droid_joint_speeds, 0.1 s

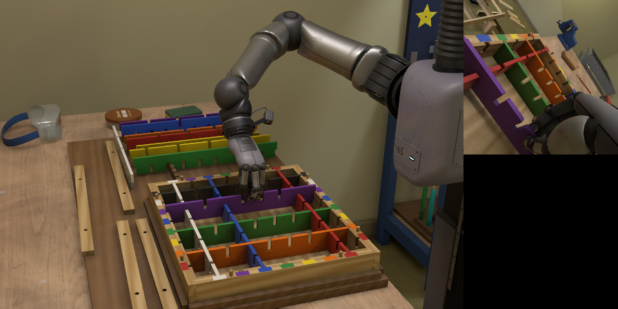R joints 121 60 54 117 -48 -48 -60, 405 -84 77, 5 4 -100, -7 100 4, 1, tips 13 33 104, 19 46 105, 7 45 106, -8 32 50. Torso joints 760. Base. Camera 754 945 636, -26 -88 -40, -96 29 0

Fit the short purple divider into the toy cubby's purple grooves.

[-0.03, 0.00, -0.02, 0.01, -0.02, 0.04, -0.02, 1.00, 0.000, 0.000, 0.000, 0.000, 0.000, 0.000, 0.000, 0.000, 0.000, 0.000, 0.000, 0.000, 0.000, 0.000, 0.000, 0.00]
